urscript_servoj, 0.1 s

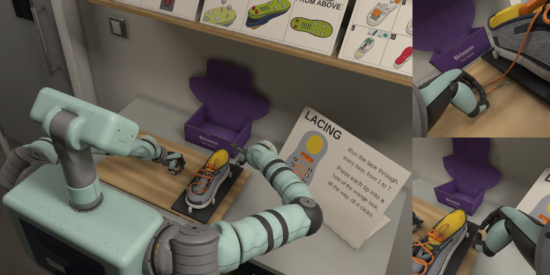R joints 66 46 -71 82 80 -43 77, 582 -84 151, -9 54 -84, 99 2 -10, 3, tips 15 28 91, 15 51 92, 5 36 62. L joints 50 43 -68 79 54 -39 70, 551 141 13, -3 -31 -95, -100 10 0, 0, tips 15 -33 91, 16 -42 92, 6 -38 53. Torso joints 358. Base. Camera -366 -492 1150, 66 37 -65, 49 -87 0
servoj([1.1513, 0.8072, -1.2319, 1.4393, 1.3915, -0.7533, 1.3471]) # right
rq_move(244) # right
set_thumb([0.015, 0.028, 0.091]) # right
set_index([0.015, 0.051, 0.092]) # right
set_middle([0.005, 0.036, 0.062]) # right
servoj([0.8719, 0.7419, -1.1945, 1.3722, 0.9437, -0.6806, 1.2264]) # left
rq_move(255) # left
set_thumb([0.015, -0.033, 0.091]) # left
set_index([0.016, -0.042, 0.092]) # left
set_middle([0.006, -0.038, 0.053]) # left
set_torso([0.358])
set_base([0.000, 0.000, 0.0000])

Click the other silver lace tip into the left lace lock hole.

servoj([1.1515, 0.8064, -1.2320, 1.4377, 1.3919, -0.7534, 1.3464]) # right
rq_move(245) # right
servoj([0.8040, 0.7525, -1.1248, 1.4461, 0.8171, -0.7925, 1.4249]) # left
set_thumb([0.017, -0.047, 0.082]) # left
set_index([0.019, -0.029, 0.081]) # left
set_middle([0.006, -0.037, 0.054]) # left
set_base([0.000, 0.000, 0.0002])
